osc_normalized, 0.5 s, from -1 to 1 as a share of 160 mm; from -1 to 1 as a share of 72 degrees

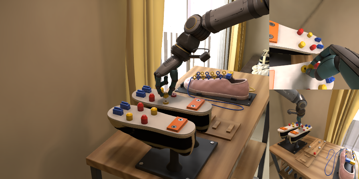R 543 75 193, 0 0 -100, 70 71 0, 4, tips 13 28 104, 13 53 105, 5 37 53. Base. Camera 142 851 612, 50 -76 -42, -85 -53 -6

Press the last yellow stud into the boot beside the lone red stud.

[-0.009, 0.017, -0.031, 0.000, 0.000, 0.000, 1.00, 0.000, 0.000, 0.000, 0.000, 0.000, 0.000, 0.000, 0.000, 0.000, 0.000, 0.000, 0.000]
